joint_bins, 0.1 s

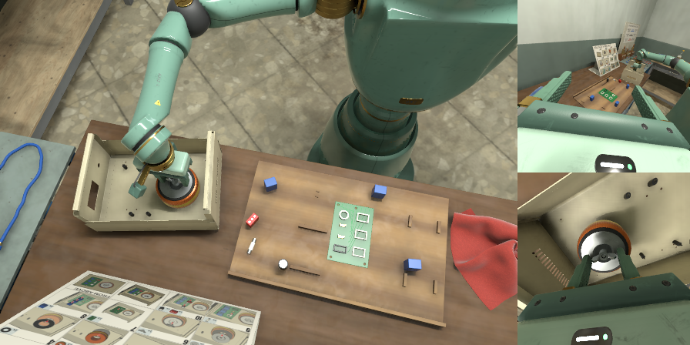R joints 84 80 -79 79 -124 104 -29, 440 -583 74, 0 0 -100, -10 -99 0, 47. L joints 46 40 23 129 -107 101 -38, 404 242 404, 49 -86 -13, -87 -48 -6, 110. Torso joints 301. Camera 755 -316 892, -39 -8 -92, -9 99 -4

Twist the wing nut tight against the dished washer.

128 128 128 128 128 128 128 94 128 128 128 128 128 128 128 255 128
